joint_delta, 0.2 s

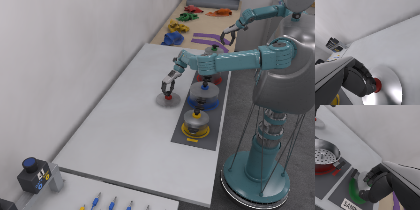R joints 76 77 -79 128 56 -60 49, 440 -299 1023, 0 0 -100, 98 17 0, 26, tips 15 26 124, 21 67 125, 4 67 125. L joints 82 26 -101 72 52 -91 124, 573 267 909, 0 0 -100, -34 -94 0, 21, tips 16 -28 125, 20 -64 125, 5 -63 125. Torso joints 364. Base. Camera -59 1418 1796, 42 -68 -60, -85 -52 0

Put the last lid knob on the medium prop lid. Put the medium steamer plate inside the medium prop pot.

R500500500500500500500501t500500500i500500500m500499500 L497500499499498503501485t500478493i500512496m500508496 B500500500
